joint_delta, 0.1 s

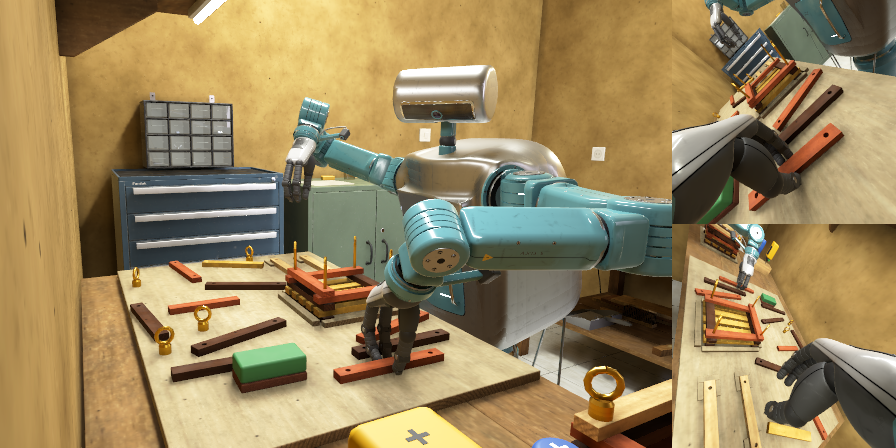R joints 131 61 -78 128 103 -73 27, 447 -159 198, 0 0 -100, 69 73 0, 35, tips 15 22 124, 21 72 125, 4 72 125. L joints 102 80 -84 96 124 -78 -73, 479 380 31, 0 0 -100, -9 100 0, 21, tips 15 -28 124, 21 -64 126, 4 -65 125. Torso joints 132. Base. Camera 788 960 338, -35 -92 -18, -93 36 1

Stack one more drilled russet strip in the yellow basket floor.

Rt500500500i500500500m500499500 L499500500501500501500482t501488496i500508497m500503498 B500500500
